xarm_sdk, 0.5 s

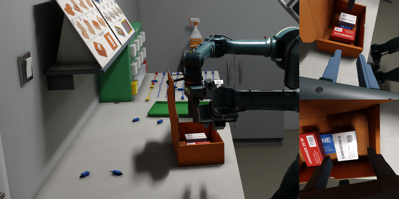R 507 -15 117, 4 4 -100, 2 -100 -4, 65. L 499 257 181, -3 -80 -59, -100 4 0, 29. Base. Camera 823 1620 667, -9 -96 -28, -99 11 -6
right.set_servo_cartesian([506.7, -15.1, 117.2, -177.9, -2.2, 1.3])
right.set_gripper_position(504)
left.set_servo_cartesian([499.0, 257.1, 180.9, -179.7, -53.6, -92.7])
left.set_gripper_position(227)
base.move(0.0, 0.0, 0.0)

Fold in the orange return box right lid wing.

right.set_servo_cartesian([511.4, -62.9, 132.3, -171.3, -12.6, 17.8])
right.set_gripper_position(458)
left.set_servo_cartesian([524.8, 242.8, 217.0, -179.1, -53.0, -93.2])
